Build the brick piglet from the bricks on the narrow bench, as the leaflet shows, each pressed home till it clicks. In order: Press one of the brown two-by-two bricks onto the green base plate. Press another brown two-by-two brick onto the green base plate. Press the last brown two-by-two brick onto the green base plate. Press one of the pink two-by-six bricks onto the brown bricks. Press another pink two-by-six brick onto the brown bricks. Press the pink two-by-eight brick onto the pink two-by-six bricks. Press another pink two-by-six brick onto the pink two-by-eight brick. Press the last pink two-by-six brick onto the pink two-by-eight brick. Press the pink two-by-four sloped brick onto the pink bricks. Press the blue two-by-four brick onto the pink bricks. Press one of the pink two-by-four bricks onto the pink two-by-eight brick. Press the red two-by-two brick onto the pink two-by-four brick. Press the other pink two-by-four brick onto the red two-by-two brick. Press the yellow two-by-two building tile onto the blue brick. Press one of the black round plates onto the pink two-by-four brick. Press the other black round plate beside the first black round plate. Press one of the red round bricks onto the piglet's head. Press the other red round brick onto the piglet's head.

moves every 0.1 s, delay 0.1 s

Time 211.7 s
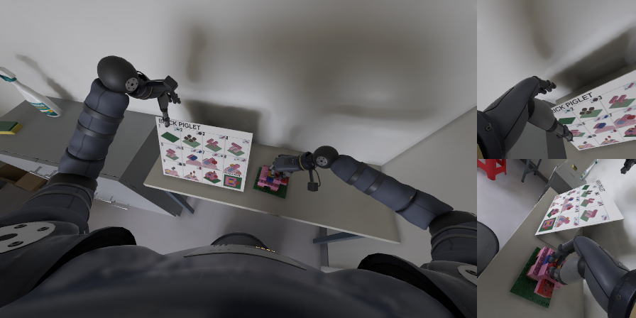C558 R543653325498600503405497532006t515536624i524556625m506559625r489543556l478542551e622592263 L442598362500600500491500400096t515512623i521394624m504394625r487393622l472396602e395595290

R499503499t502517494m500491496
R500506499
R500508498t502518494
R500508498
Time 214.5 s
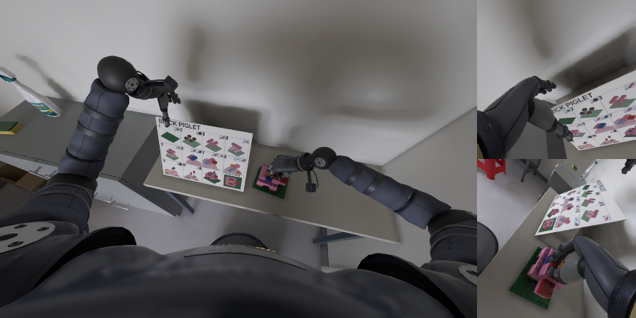C558 R542654325498600503405497532006t515536624i524556625m506559625r489543556l478542551e622592263 L442598362500600500491500400096t515512623i521394624m504394625r487393622l472396602e395595290

R501499502
R499499502
hold
R499500499
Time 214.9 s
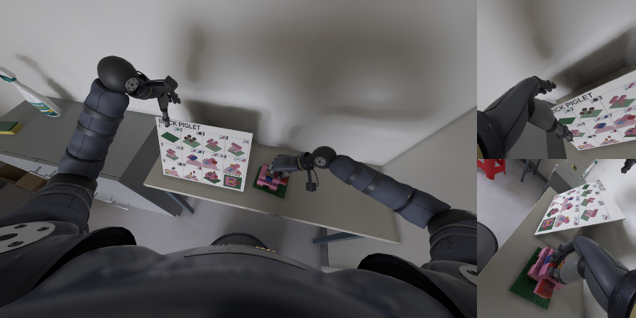C558 R542654326498600503405497532006t515536624i524556625m506559625r489543556l478542551e621592263 L442598362500600500491500400096t515512623i521394624m504394625r487393622l472396602e395595290

hold
hold
hold
R499499500
R499499501
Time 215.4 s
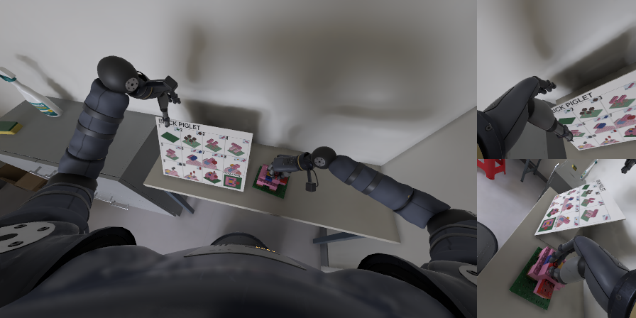C558 R542654326498600503405497532006t515536624i524556625m506559625r489543556l478542551e621592263 L442598362500600500491500400096t515512623i521394624m504394625r487393622l472396602e395595290

R498499502
R499500503
hold
R501499501
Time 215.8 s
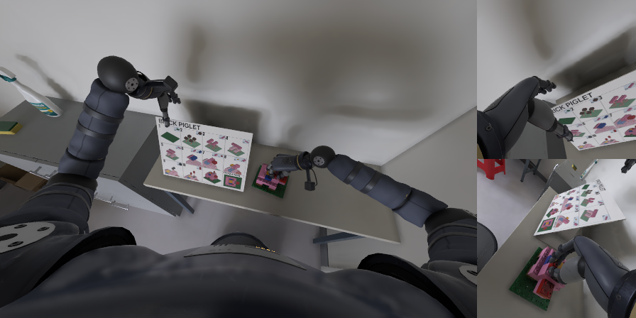C558 R542654327498600503405497532006t516536624i524556625m506559625r489543556l478542551e621593264 L442598362500600500491500400096t515512623i521394624m504394625r487393622l472396602e395595290

R500499501
R499499500t501512496i498494498
R498500498
R499500497
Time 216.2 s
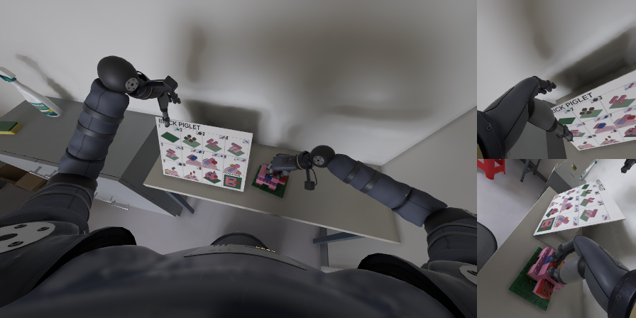C558 R542654327498600503405497532006t515536624i524556625m506559625r489543556l478542551e621593264 L442598362500600500491500400096t515512623i521394624m504394625r487393622l472396602e395595289

R501499498
R502499499
R502499500
R502500501
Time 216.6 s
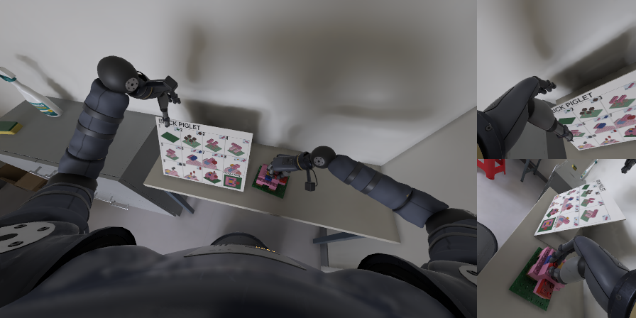C558 R542654326498600503405497532006t515536624i524556626m506559625r489543556l478542551e621592264 L442598362500600500491500400096t515512623i521394624m504394625r487393622l472396602e395595290

R501500502
R499499502
hold
R499500499
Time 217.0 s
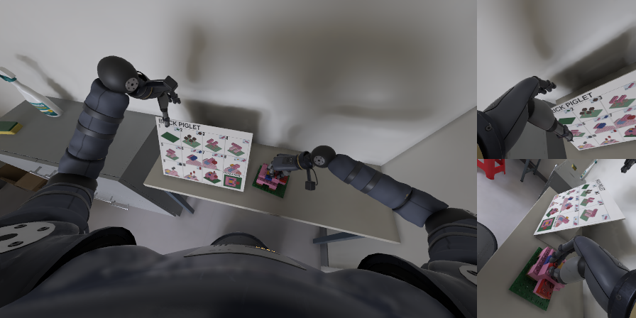C558 R542654327498600503405497532006t515536624i524556626m506559625r489543556l478542551e621592264 L442598362500600500491500400096t515512623i521394624m504394625r487393622l472396602e395595290

hold
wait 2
R500501500t501516494i498492497m499490495
R499502501t501517494
R500505501
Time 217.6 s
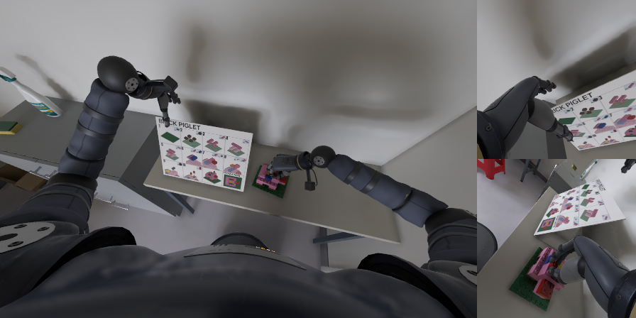C558 R542654327498600503405497532006t515536624i523556625m506559624r489543556l478542551e621593264 L442598362500600500491500400096t515512623i521394624m504394625r487393622l472396602e395595290

R500508500
hold
R501508499
hold
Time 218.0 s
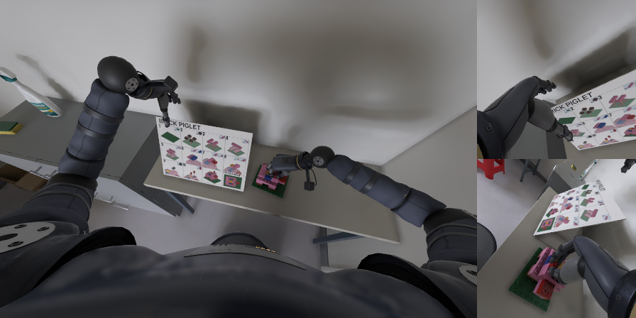C558 R542655327497600504405496532006t515536624i523556625m505558624r489543556l478542551e621593265 L442598363500600500491500400096t515512623i521394624m504394625r487393622l472396602e395595290

hold
R501505500499500500500
R500502500500500500500t501515495i499494498m500492497
R500502500
Rt500514495m500493497
hold
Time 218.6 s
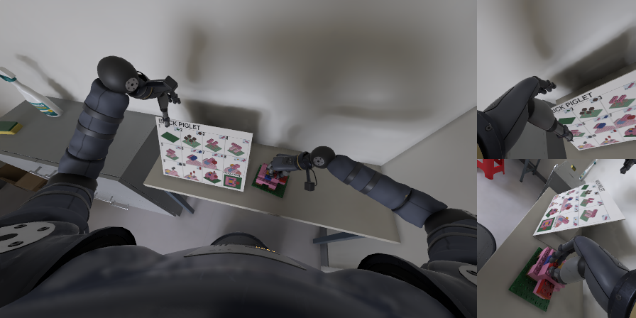C558 R542654327497600504405496532006t515536624i524556625m505559624r489543556l478542551e621593264 L442598362500600500491500400096t515512623i521394624m504394625r487393622l472396602e395595290

Rt500513496i499494498
Ri499495498
R499502500
R498502501t500513496
R497502502
R497502502
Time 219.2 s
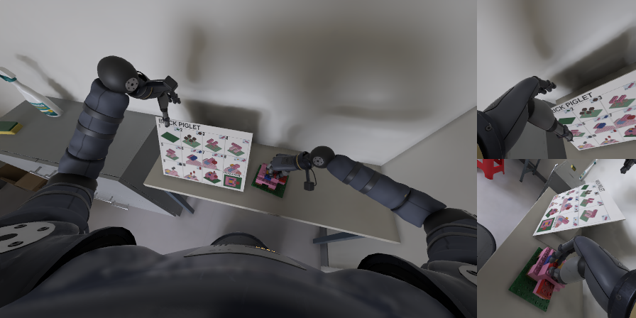C558 R541654328497600504405496532006t515536624i524556625m505558624r489543556l478542551e620593265 L442598362500600500491500400096t515512623i521394624m504394625r487393622l472396602e395595290

R499502502
hold
R500502501
R499502501
R499502500
R499502498
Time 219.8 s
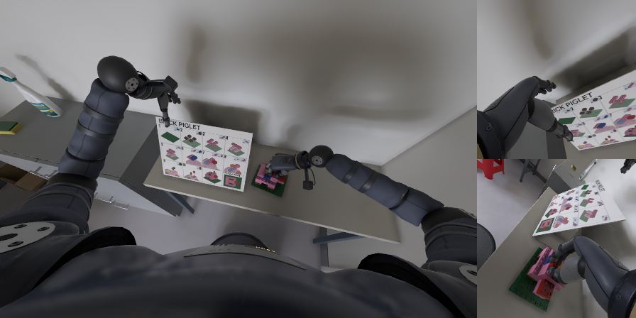C558 R541654328497600504405496532006t515536624i524556625m505559624r489543556l478542551e620593265 L442598362500600500491500400096t515512623i521394624m504394625r487393622l472396602e395595290

R500502498
R502502498
R502502499
R502502500
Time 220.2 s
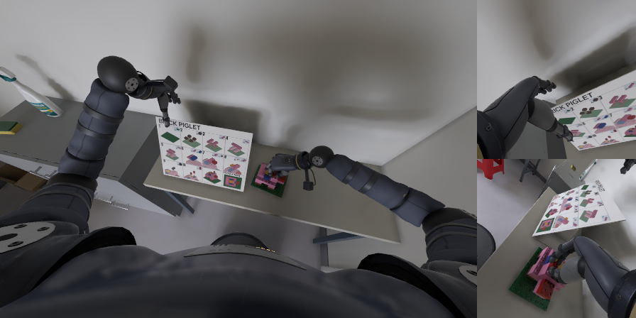C558 R541654327497600504405496532006t515536624i524556625m505559624r489543556l478542551e620593264 L442598362500600500491500400096t515512623i521394624m504394625r487393622l472396602e395595290

R501502501
R501502502
R500502501
R500502500
hold
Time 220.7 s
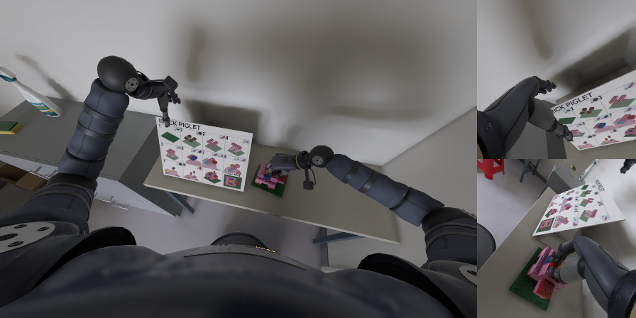C558 R541654328497600504405496532006t515536624i524556625m505559624r489543556l478542551e620593265 L442598362500600500491500400096t515512623i521394624m504394625r487393622l472396602e395595290

hold
R499502500
R499502501
R499502502
R499502503
R499502503
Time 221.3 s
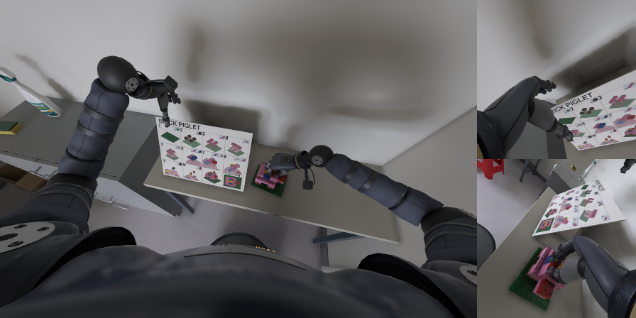C558 R540655328497600504405496532006t515536624i524556625m505559624r489543556l478542551e620594265 L442598363500600500491500400096t515512623i521394624m504394625r487393622l472396602e395595290

hold
hold
R499502500
R499502499
R499502498
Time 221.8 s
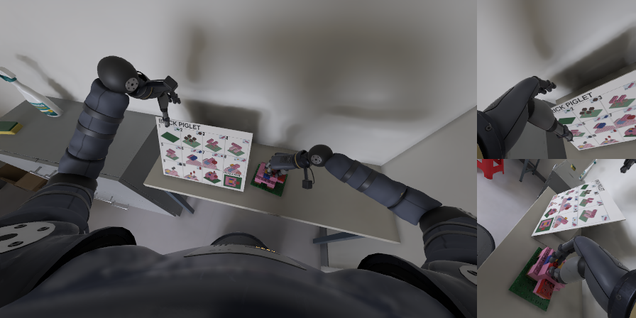C558 R540654328497600504405496532006t515536624i524556625m505559624r489543556l478542551e619594265 L442598362500600500491500400096t515512623i521394624m504394625r487393622l472396602e395595290

R500502498
R501502498
R502502499
R502502500
R502502501
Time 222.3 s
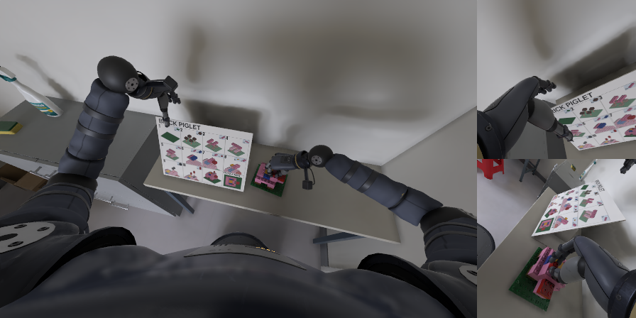C558 R540654328497600504405496532006t515536624i524556625m505559624r489543556l478542551e620594265 L442598362500600500491500400096t515512623i521394624m504394625r487393622l472396602e395595290

R501502502
R500502501
hold
hold
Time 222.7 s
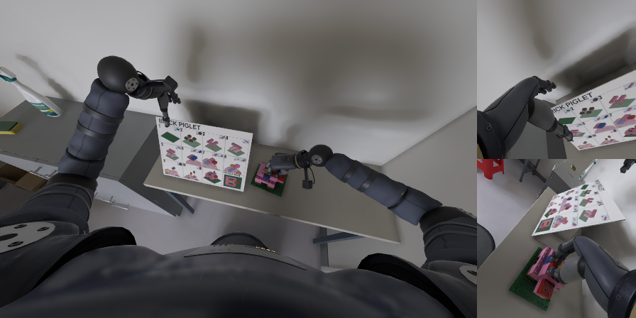C558 R540655329497600504405496532006t515536624i524556625m505559624r489543556l478542551e619594265 L442598362500600500491500400096t515512623i521394624m504394625r487393622l472396602e395595290

R499502500t501516494i498492497m500491496
R499503500t501517494m500490496
R499506500t501517493m500490495
R500508499i498492497
R500509499
hold
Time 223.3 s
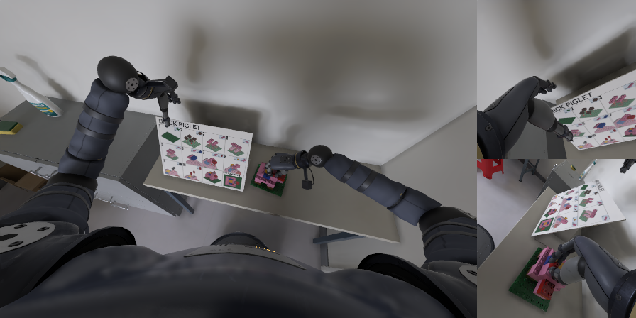C558 R540655329497600505405496532005t514536624i524555625m505558624r489543556l478542551e619594266 L442598363500600500491500400096t515512623i521394624m504394625r487393622l472396602e395595290

hold
R500504499t501514495i499495498m500494497
R500500499500500500500t500505499i500498500m500498500
R500500500t500499500i500501500m500501500
Rt500498500i500502500m500502500
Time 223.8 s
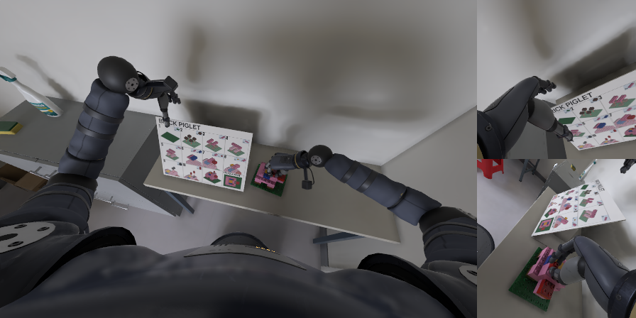C558 R540654328497600505405496532007t514535624i524556625m505559624r489543556l478542551e620594265 L442598362500600500491500400096t515512623i521394624m504394625r487393622l472396602e395595289

Rt500497500i500503500m500503500
R500498500t500496500i500504500m500504500
R500486500t500495500i500508500m500506500r500500503l501498503
R500474500t501504500i500497500m501498501r501498510l501497509
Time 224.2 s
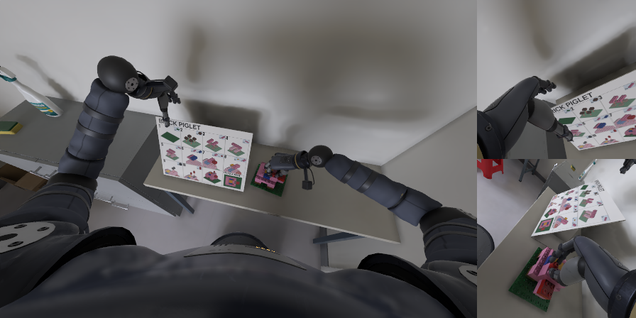C558 R540654328497600505405496532014t514531624i524559625m505563624r489543556l478542551e620593265 L442598362500600500491500400096t515512623i521394624m504394625r487393622l472396602e395595290

R500480501497500499500t501505500i500497500m501497501
R499493502495500497500
R499499502496500498500t500504500i499495500m500495500
Rm500495500
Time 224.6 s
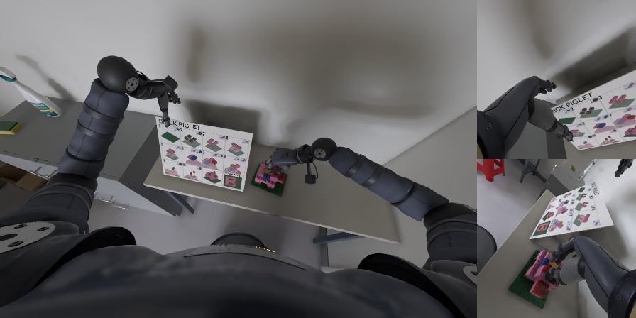C558 R540647329499600501405499532009t515535624i524557625m506561625r490541566l479539560e620591268 L442598362500600500491500400096t515512623i521394624m504394625r487393622l472396602e395595290

Rt500503500i500496500m500495500
Rt500503500i500496500m500495500
Rt500503500m500495500
R500501500t500503500m500495500
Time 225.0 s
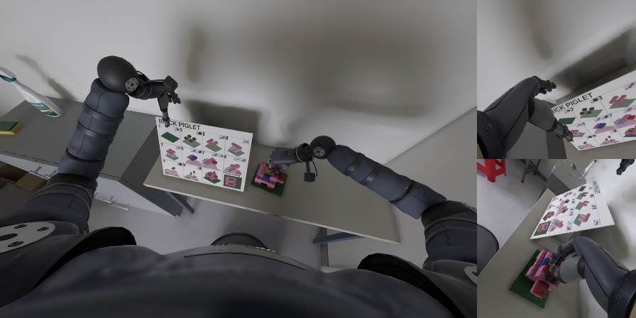C558 R540647329499600500405499532000t515539624i524552626m506554625r490541566l479539560e620591268 L442598362500600500491500400096t515512623i521394624m504394625r487393622l472396602e395595290

R500505500t500503501
R500508500t500499500i500499500m500499500
R500508500t501511496i498493498m499494497r500500499l500500499
R500506499t503526488i496486494m499487493r500500497l501500497
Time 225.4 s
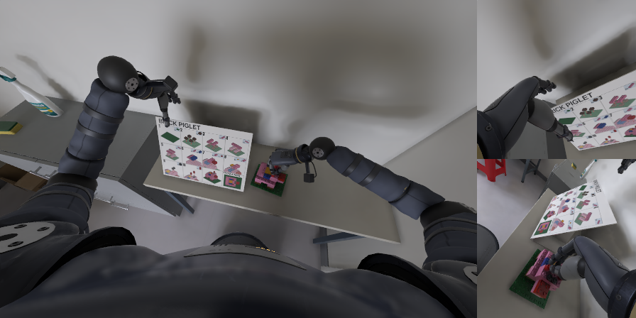C558 R540649329499600500405499532000t515540625i524551626m506551626r490541566l479539560e619592268 L442598362500600500491500400096t515512623i521394624m504394625r487393622l472396602e395595290

R500506499t505538478i494480490m498481488
R500506499t505531483i496484492m500486491r500500497l501501497
Rt504520490i496486494m501493496r500500497l501500497
Rt501510495i498491497m500498499l500500498
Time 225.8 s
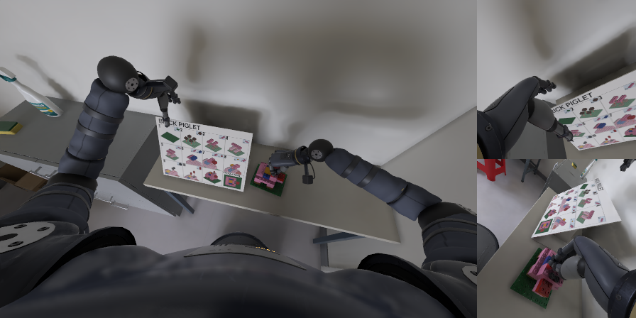C558 R540651329499600500405499533000t515548622i523550626m505545622r491541562l479540556e619593268 L442598362500600500491500400096t515512623i521394624m504394625r487393622l472396602e395595290

Rt501514493i497487495m499495498r499500497l500500498
Rt500513494i497490495m499497498l500500498
Rt502518491i495486494m500493496r500501498l500501498
Rt503519491l500501499
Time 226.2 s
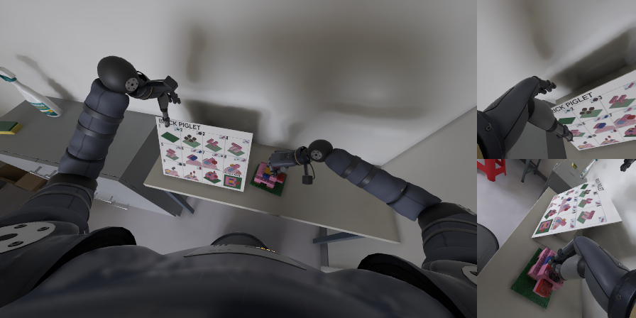C558 R540651329499600500405499533000t515547622i524549625m505545623r490540559l479540554e619593268 L442598363500600500491500400096t515512623i521394624m504394625r487393622l472396602e395595290

R501503500t503520490r500501500
R501505500t503521490i494489495m500493496
R500506500t503522489m500493495
R500506500t503522488m500492495
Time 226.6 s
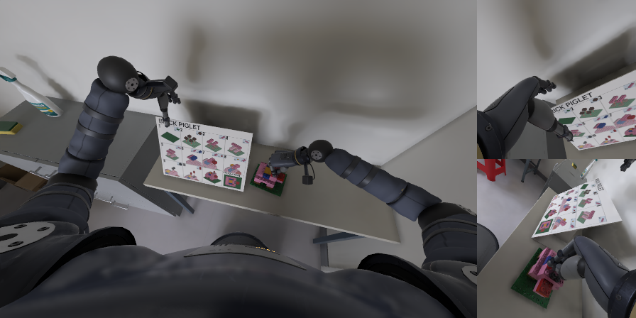C558 R540651329499600500405499533000t516548622i526546624m506544623r490541559l479540553e619593268 L442598363500600500491500400096t515512623i521394624m504394625r487393622l472396602e395595290

R500507499t501519490i495490496m498493496r500501498l500501499
Rt499511494i497494498m498497499l500501498
Rt499512493m498497498r500501497
Rt497506496i497496499m498500500l500501498
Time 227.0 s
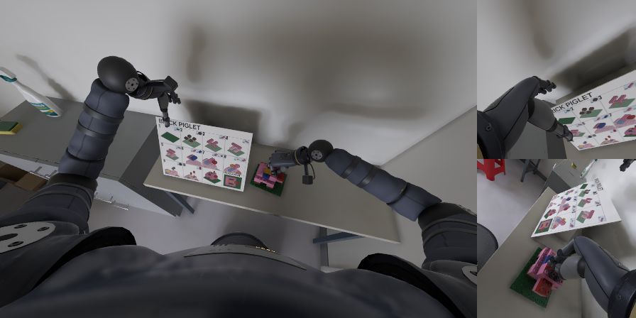C558 R540652329499600500405499533000t516549621i526547624m504544622r490542557l478541551e619593268 L442598363500600500491500400096t515512623i521394624m504394625r487393622l472396602e395595290

Rt500518489i496491496m500494496r499501499
R500505500t502524484i495488494m499491494l501500500
R500503500t501525484m497490493r500500501l501499501
R500501499t498521486m496492495r500501499l500500499
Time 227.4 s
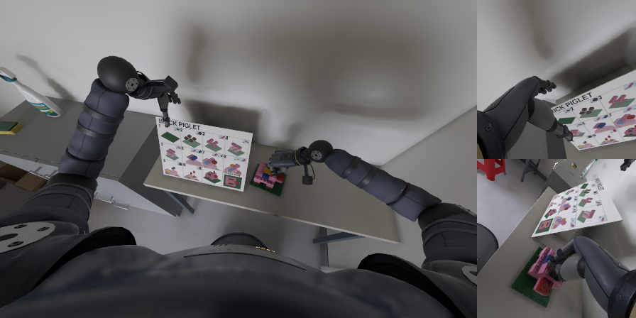C558 R540652328499600500405499532000t517548620i521553626m506543621r490543556l478542551e619593267 L442598362500600500491500400096t515512623i521394624m504394625r487393622l472396602e395595290

R501499501t500527482i499479490m497492495r500501500l500501500
R500499502500500501500t502530481i503478489r500501500l500501500
Rt503532481i503478489m498495496r500500501l500500501
R498500500t503533481i501477489
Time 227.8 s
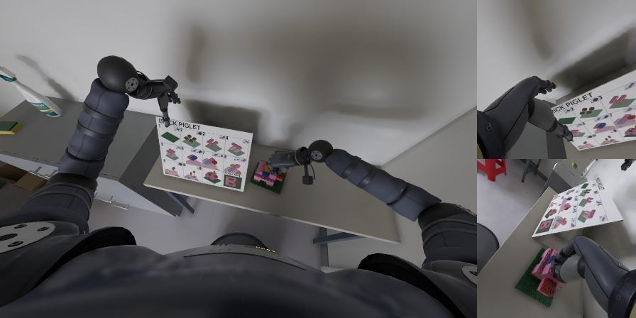C558 R540652329498600500405499532000t516546620i519552626m505539619r490544556l478542551e619593267 L442598362500600500491500400096t515512623i521394624m504394625r487393622l472396602e395595290

R498499499t503533480i499477488m498494496
R498499497i497476488m499494496r500500499
R500500497t503527483i497479490m498495498r500500498l500500499
R502501498t501520488i498484493m499498500r500501498l500501498
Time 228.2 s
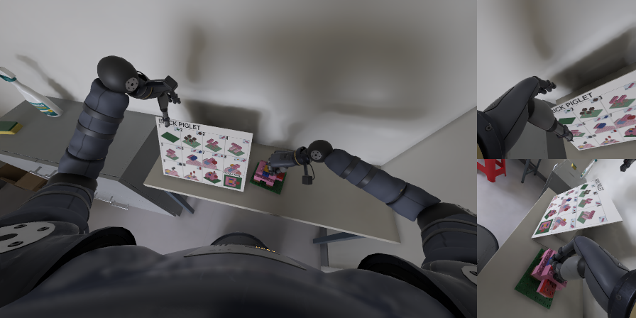C558 R539652328498600500405498532000t516550620i523552626m505539618r490543556l478542551e619593267 L442598362500600500491500400096t515512623i521394624m504394625r487393622l472396602e395595290

R503500499t500512493i499488496m498502503r500501498
R503500500t498503497i498494498m498505504r500501498l500501498
R502500502t496493501i498502501m498509506r499501498
R501500503t497490502i499503501m499509505r499500501l501499501
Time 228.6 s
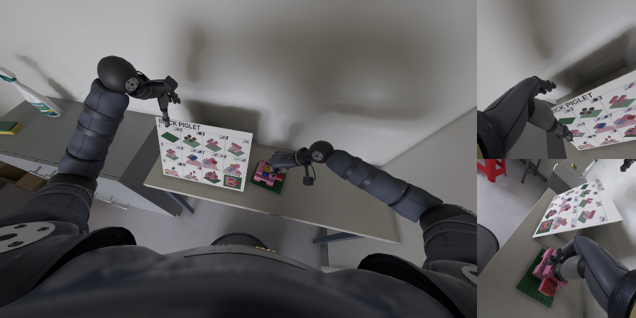C558 R541652328498600500405499532000t515551618i526548625m504540620r490544554l477543549e619593267 L442598362500600500491500400096t515512623i521394624m504394625r487393622l472396602e395595290

R500500503r500499503l501498503
R498500502i500501500m499509505r500498505l502498504
R497500501r500498504l501498504
R498500500i501501500r500499503l501499503
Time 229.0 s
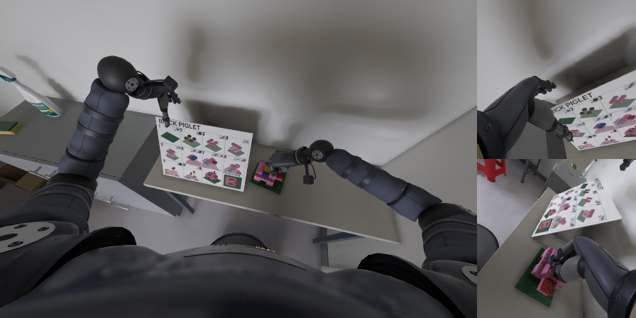C558 R540652329498600500405498532000t516550618i526551626m505540620r490542558l479541552e619593267 L442598362500600500491500400096t515512623i521394624m504394625r487393622l472396602e395595290

R500500498t496492502
Ri501502501r500500501
R501502498t496491502
R501505498t495491502i501503501l500500501
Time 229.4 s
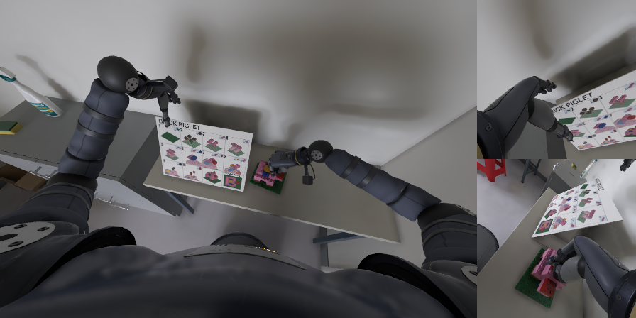C558 R540652329498600500405498532000t516549618i526551626m505540621r490542560l479540554e619593267 L442598362500600500491500400096t515512623i521394624m504394625r487393622l472396602e395595290

R501506498
R500505499
Rt495493502i500499500m498510506
Rm498510506
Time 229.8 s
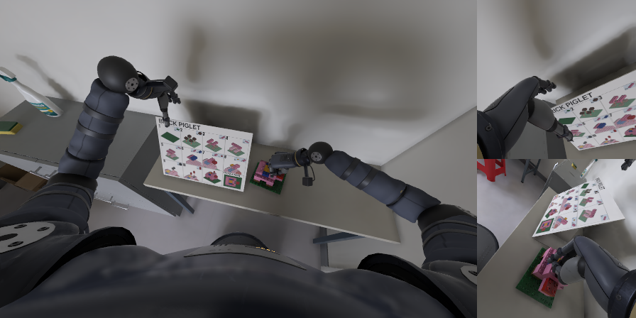C558 R540653328498600500405498533000t516547618i527554627m505540620r490542560l478540555e619594267 L442598363500600500491500400096t515512623i521394624m504394625r487393622l472396602e395595290

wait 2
R500502500500500500500t496494502r500500501
R500500500t495489503i501504501m498514507r500500502l501500501
R500499500t495481503i501511502m498522507r500498503l500500502
Rt495477503i499514501m498526506r500499504l500500503
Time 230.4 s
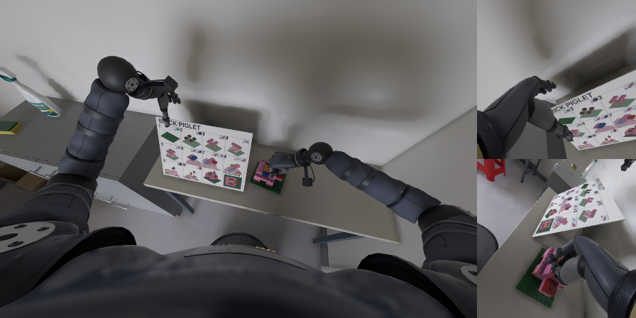C558 R540653328498600501405498533000t516544618i528555627m504543622r490542561l478540555e619593266 L442598362500600500491500400096t515512623i521394624m504394625r487393622l472396602e395595290

Ri499513501r500499503l500500502
R500500499t500493501i499510500m501516501r500500502l500500502
R500491499t501499501i498502498m503513500r500500502
R499481499t502499501i498501498m504512500
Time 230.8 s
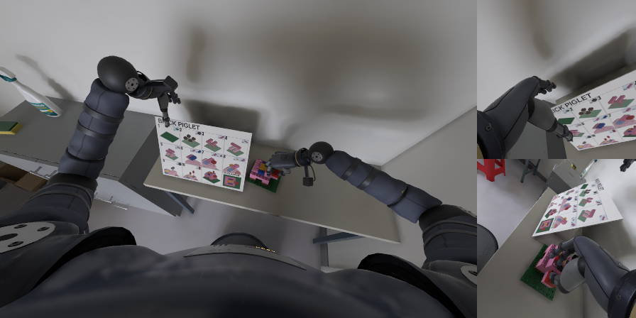C558 R540652328498600501405498533029t511524621i527570628m503566626r490540565l478540558e620593266 L442598362500600500491500400096t515512623i521394624m504394625r487393622l472396602e395595290

R498473498t502491501i498508498m503512499l501499501
R497469494t502490501i499511499m500508500
R496466488t501492501m499504500
R494465481t501497501
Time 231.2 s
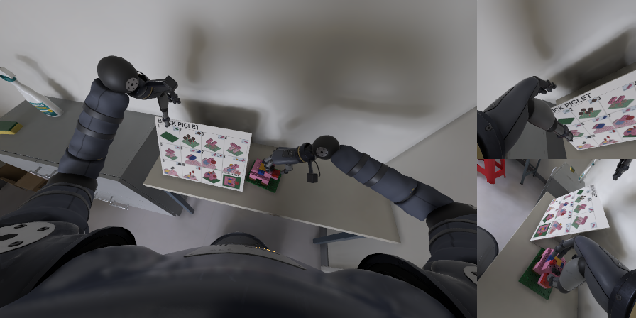C558 R539638325498600501405498533049t514515623i524578626m506580625r490540566l479539559e622588267 L442598362500600500491500400096t515512623i521394624m504394625r487393622l472396602e395595290

R490467472m500499500
R487472466
R486480464t501501501
R487488466i499499500
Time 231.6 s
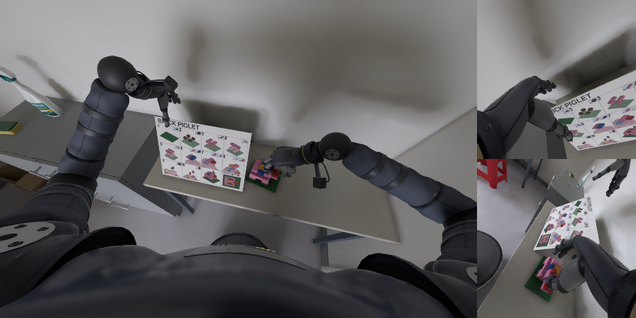C558 R535627314498600501405498533050t514514623i524579625m506579625r490540566l479539559e626585264 L442598362500600500491500400096t515512623i521394624m504394625r487393622l472396602e395595290

R489496472
R492500479e502500496
R496501488
hold
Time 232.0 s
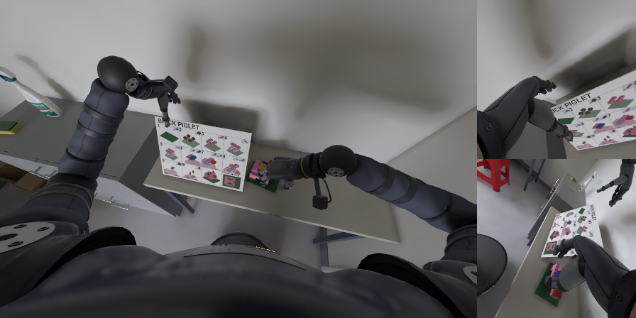C558 R531625303498600501405498533049t515515624i523579625m506579625r490540566l479539559e626585262 L442598362500600500491500400096t515512623i521394624m504394625r487393622l472396602e395595290

R499501499
hold
R500500500
R501499501500501501500
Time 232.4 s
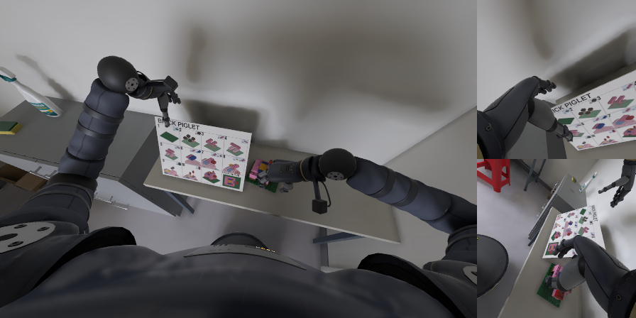C558 R531626302498600500405498532049t515515624i523578625m506579625r490540566l479539559e626585262 L442598362500600500491500400096t515512623i521394624m504394625r487393622l472396602e395595290

R503498505500505501500t500506500i500497500m500497500r500500499
R505498509499510501500t500501500i500499500m500498500r500500499
R507499514499516501500t500508499i500496499m500496499l500500499
R509501518499521502500t500498500i500501500m501500500r500500501l500500501
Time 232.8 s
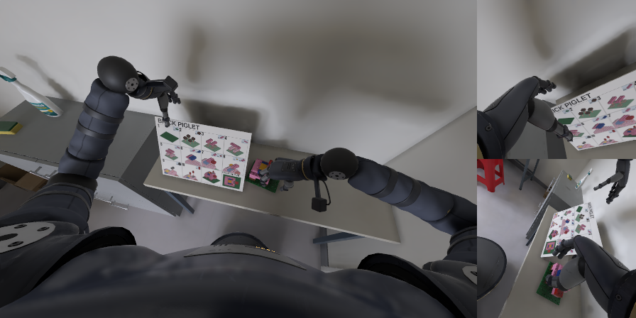C558 R532625305497600500409497542044t515518624i523577625m506577625r490540566l479539559e627585261 L442598362500600500491500400096t515512623i521394624m504394625r487393622l472396602e395595290

R511505522499526502500i500501500m500501500l500500501
R513509523498529502500
R513512523498530503500
R512514523499530503500r500500499
